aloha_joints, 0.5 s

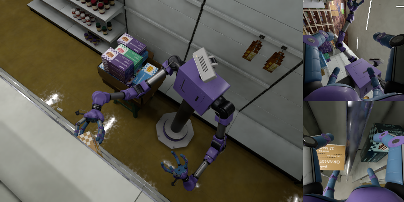R joints 58 9 75 -141 74 -17, 879 -155 1377, 74 67 -7, -47 43 -77, 152, tips 0 -86 179, 86 0 179, 0 86 179, -87 1 179. L joints 7 27 73 -74 122 -96, 510 267 1045, 4 -85 52, 62 43 65, 153, tips 0 86 179, 86 0 179, 0 -86 179, -86 0 179. Camera 803 264 2510, -31 -29 -91, -76 65 5
[0.129, 0.468, 1.267, -1.298, 2.132, -1.683, 0.78, 0.000, 0.086, 0.179, 0.086, 0.000, 0.179, 0.000, -0.086, 0.179, -0.086, 0.000, 0.179, 1.009, 0.149, 1.313, -2.470, 1.283, -0.291, 0.78, 0.000, -0.086, 0.179, 0.086, 0.000, 0.179, 0.000, 0.086, 0.179, -0.087, 0.001, 0.179]

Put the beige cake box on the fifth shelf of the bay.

[0.130, 0.468, 1.266, -1.298, 2.133, -1.684, 0.78, 0.000, 0.086, 0.179, 0.086, 0.000, 0.179, 0.000, -0.086, 0.179, -0.085, 0.000, 0.179, 1.086, 0.127, 1.161, -2.540, 1.138, -0.231, 0.78, 0.000, -0.086, 0.179, 0.086, 0.000, 0.179, 0.000, 0.086, 0.179, -0.086, 0.000, 0.179]
